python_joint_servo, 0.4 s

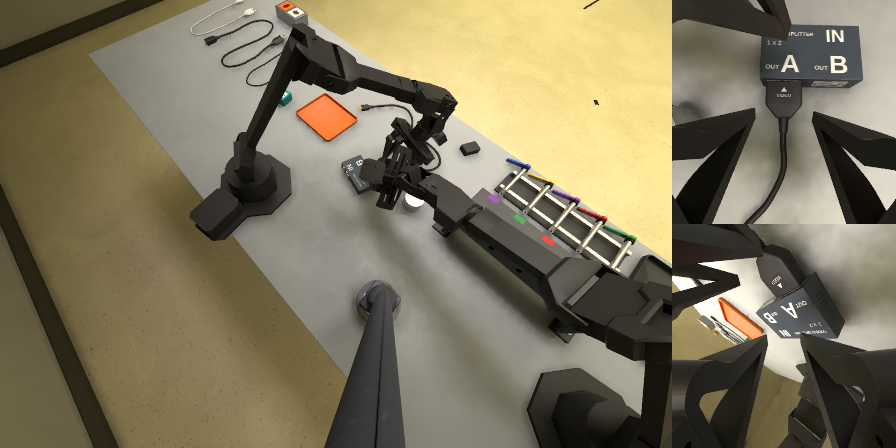R joints 73 47 60 1 24 -48, 260 204 71, 21 73 -65, -78 -27 -56, 30. L joints 42 35 79 8 97 13, 331 187 45, -47 23 -85, 46 89 -2, 52. Camera -114 36 644, 31 24 -92, 62 -79 0
right.servo_j([1.280, 0.821, 1.039, 0.016, 0.417, -0.846])
right.gripper.move(0.030)
left.servo_j([0.732, 0.605, 1.385, 0.146, 1.685, 0.221])
left.gripper.move(0.052)

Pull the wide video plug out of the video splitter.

right.servo_j([1.289, 0.796, 1.097, 0.002, 0.383, -0.831])
left.servo_j([0.748, 0.553, 1.523, 0.143, 1.569, 0.239])
